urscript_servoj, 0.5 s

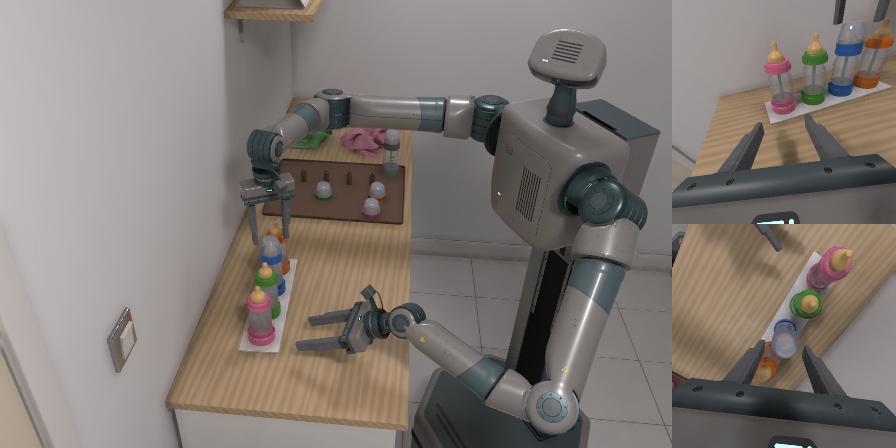R joints 90 32 -83 79 -92 97 138, 708 -215 185, 0 0 -100, 100 -1 0, 70. L joints 37 32 -55 111 20 -43 31, 690 29 58, 71 -56 -42, -61 -79 0, 76. Torso joints 740. Base. Camera 1009 1047 1111, -29 -77 -57, -94 35 1
servoj([1.5688, 0.5579, -1.4472, 1.3841, -1.6012, 1.6858, 2.4086]) # right
rq_move(116) # right
servoj([0.6403, 0.5646, -0.9617, 1.9306, 0.3546, -0.7592, 0.5409]) # left
rq_move(103) # left
set_torso([0.740])
set_base([0.000, 0.000, 0.0000])

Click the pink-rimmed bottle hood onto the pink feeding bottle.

servoj([1.5833, 0.8290, -1.4017, 1.7835, -1.5302, 1.7392, 2.5430]) # right
rq_move(115) # right
servoj([0.6401, 0.5647, -0.9619, 1.9294, 0.3550, -0.7581, 0.5406]) # left
set_base([0.000, 0.000, -0.0003])
